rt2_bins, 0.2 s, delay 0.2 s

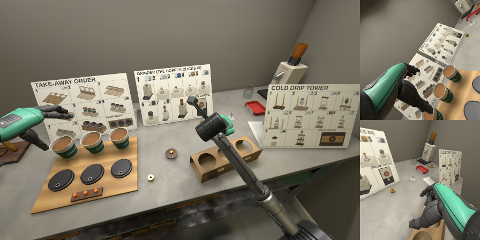R 529 -117 150, 37 14 -92, 58 -81 11, 50, tips 15 1 125, 15 89 126, 6 44 74, -10 40 66, -21 38 54. L 422 404 245, 47 3 -88, -83 35 -43, 96, tips 15 10 124, 21 -104 125, 4 -104 125, -12 -105 122, -28 -102 104. Base. Head 2 37. Camera 121 3 571, 74 2 -67, 3 -100 0

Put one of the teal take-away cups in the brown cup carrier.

0 128 128 128 128 128 128 123 128 128 128 128 128 128 128 128 128 128 128 128 128 128 128 128 128 128 128 128 128 0 128 128 128 128 128 128 128 128 128 128 128 128 128 128 128 125 137 130 128 128
